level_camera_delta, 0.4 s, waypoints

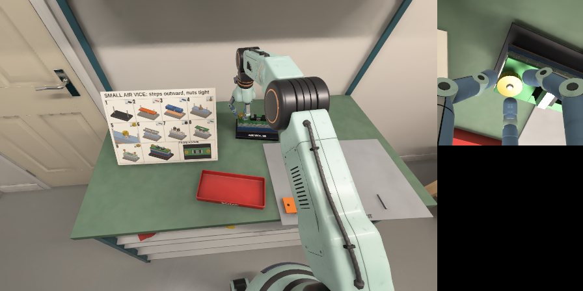R 103 593 644, 1 100 -1, 98 -1 -21, 34, tips 0 -25 146, 21 12 147, -22 13 146. Base. Head -5 52. Camera 700, 0 79 62, 100 0 0

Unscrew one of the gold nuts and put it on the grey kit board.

R500503500500606499490t500506500i496498500m503498500 B500500500
